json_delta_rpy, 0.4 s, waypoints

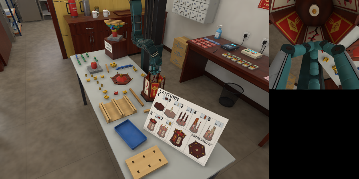R 104 387 184, -2 -4 -100, 52 -86 2, 0, tips 0 -6 150, 5 3 151, -10 6 152. Base. Camera 778 1277 896, -38 -68 -62, -88 47 2

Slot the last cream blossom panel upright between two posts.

{"arm": {"position": {"x": -0.9, "y": -0.9, "z": 1.0}, "rotation": {"roll": -0.4, "pitch": 0.0, "yaw": 0.0}, "grip": 0.30, "thumb": {"thumb_x": 0.0, "thumb_y": -28.8, "thumb_z": 2.2}, "index": {"index_x": 23.2, "index_y": 13.1, "index_z": 1.2}, "middle": {"middle_x": -20.8, "middle_y": 12.1, "middle_z": 0.2}}}
